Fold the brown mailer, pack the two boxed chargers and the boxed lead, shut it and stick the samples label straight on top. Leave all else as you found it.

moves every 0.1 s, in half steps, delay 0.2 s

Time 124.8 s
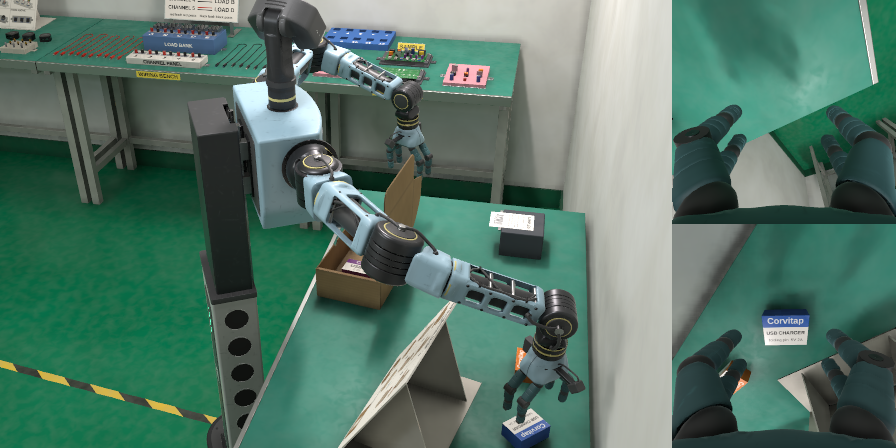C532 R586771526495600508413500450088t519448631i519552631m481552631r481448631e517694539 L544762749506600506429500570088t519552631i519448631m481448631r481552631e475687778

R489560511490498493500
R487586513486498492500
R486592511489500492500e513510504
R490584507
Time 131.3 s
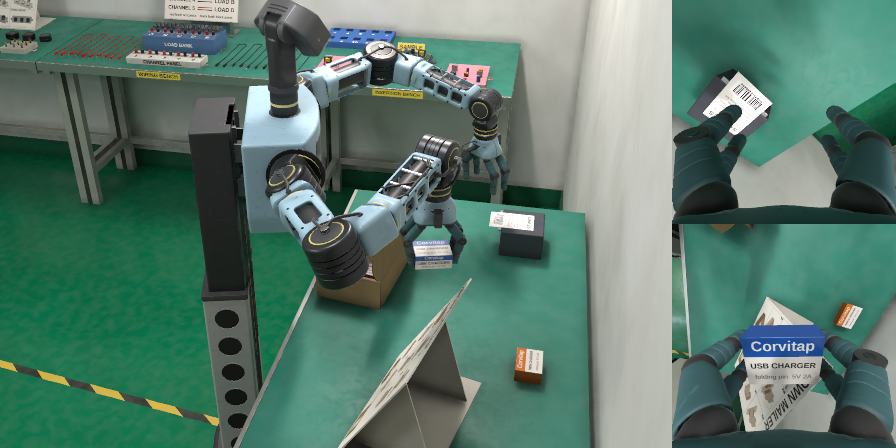C532 R539723578500600500600500501068t519457631i519541631m481542631r481457631e489684522 L594755711507600504448500585088t519552631i519448631m481448631r481552631e525685747

B500488420
Rt500513499i500478497m500478497r500522497 B499488419
B499488418
B500488420
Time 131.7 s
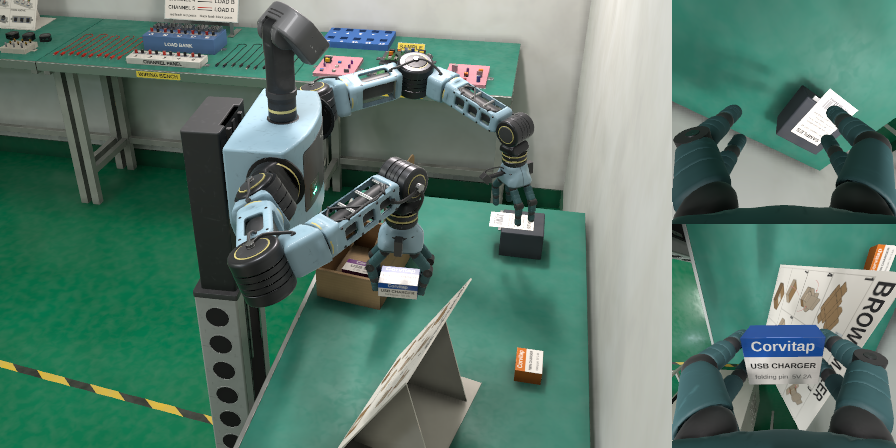C532 R520723554500600500598500478068t519457631i519541631m481542631r481457631e458684512 L604755671508600503469500595088t519552631i519448631m481448631r481552631e545685722

Rt500512500i500479498m500480498r500521498 B500489422
Ri500480498r500520498 B499489426
Rt500511500m500481498 B499490430
Rt500512500i500479498m500479498r500521498 B500491435
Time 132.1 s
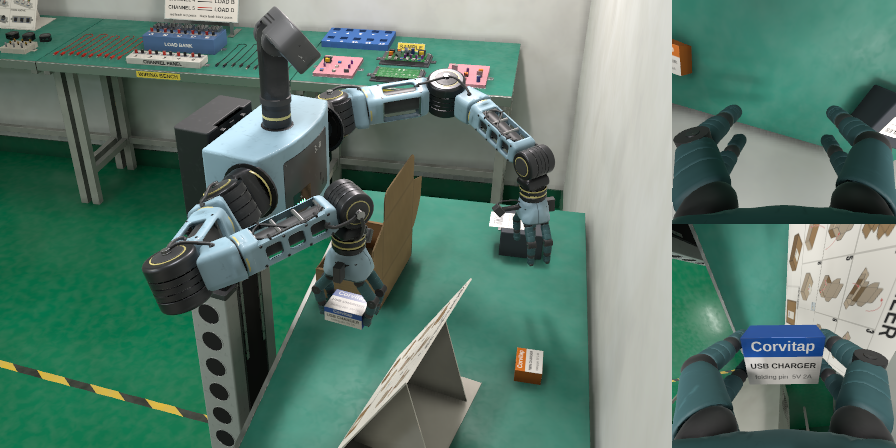C532 R499723538500600501591500458068t519457631i519541631m481542631r481457631e425684509 L605755634509600501490500600088t519552631i519448631m481448631r481552631e561685692

Rt500514499i500477497m500478497r500523497 B500491441
Rm500477497r500524497 B500492449
Ri500476497 B500494457
Ri500477497r500523497 B500495465
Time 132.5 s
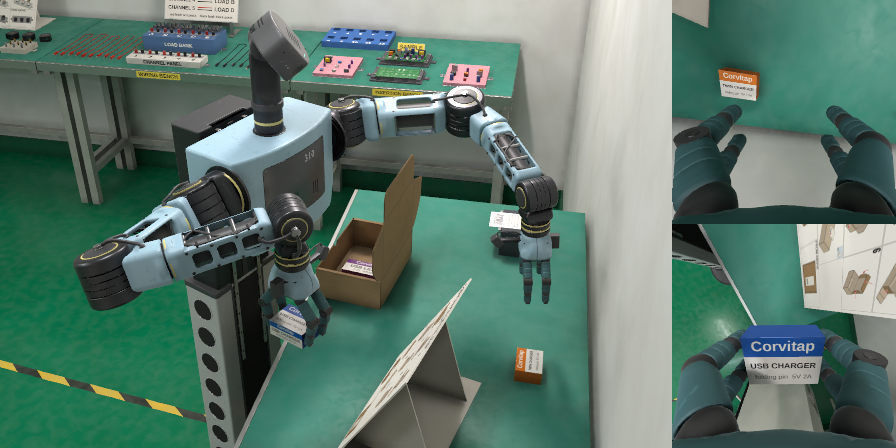C532 R472723525500600501579500438068t519457631i519541631m481542631r481457631e398684513 L598755594509600499513500599088t519552631i519448631m481448631r481552631e567685666

Rm500478497 B500496474
Rt500513500i500478498r500522498 B500497483
Rt500512500i500479498m500479498r500521498 B500499492
hold
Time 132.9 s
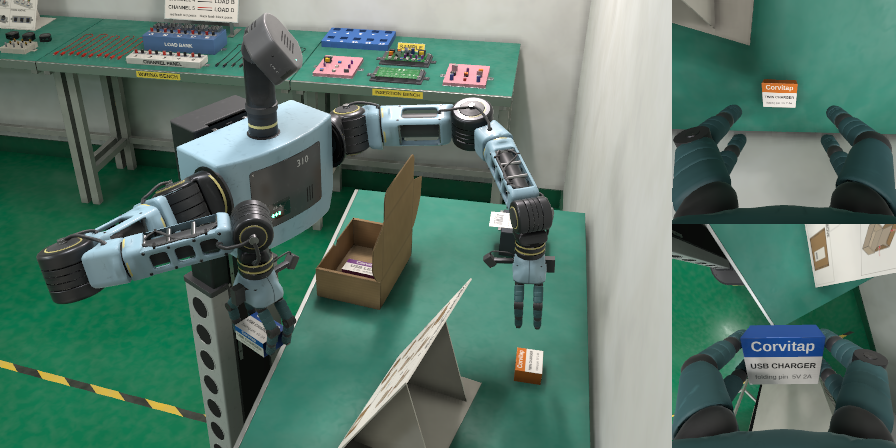C532 R459723521500600501571500430068t519457631i519541631m481542631r481457631e384684518 L591755576508600498524500597088t519552631i519448631m481448631r481552631e569685651

Rt500514499i500477497m500478497r500523497
Rt500515499i500476497m500476497r500524497
hold
hold
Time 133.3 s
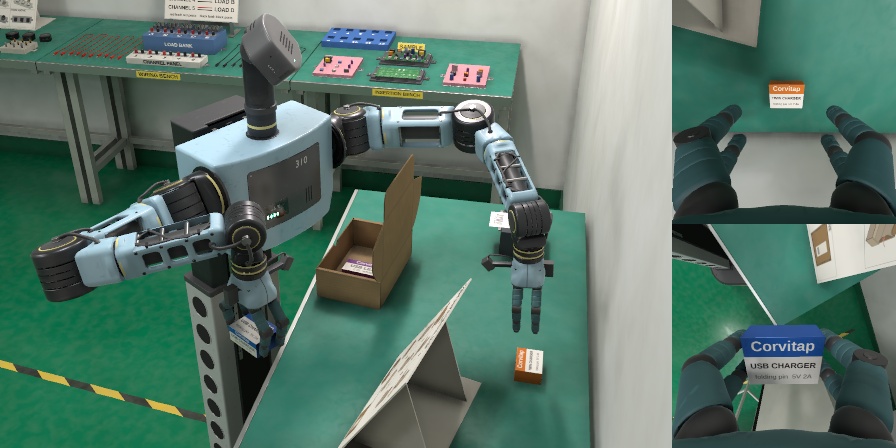C532 R457723521500600501570500429068t519457631i519541631m481542631r481457631e382684519 L591755574508600498525500597088t519552631i519448631m481448631r481552631e569685649

L504538501501500504500
Rt500513499i500477497m500478497r500523497 L513578501503500508500
L520608503503500511500
L520618503503500511500
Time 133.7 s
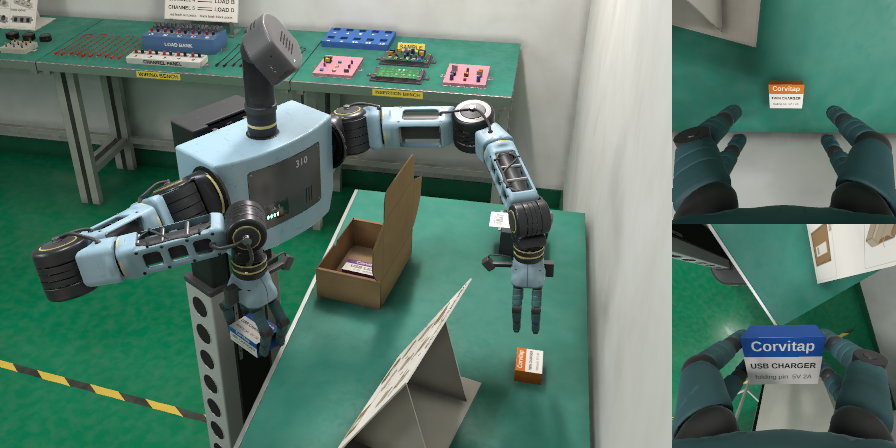C532 R457723521500600501570500429068t519457631i519541631m481542631r481457631e382684519 L591756574508600498525500597088t519552631i519448631m481448631r481552631e569686649

Ri500478497m500479497r500522497 L518622501500500508500e487564459
L514622503500500506500e483564458
Rt500512500i500479498r500521498 L509610503e481558462
Ri500480498m500480498r500520498 L504592504
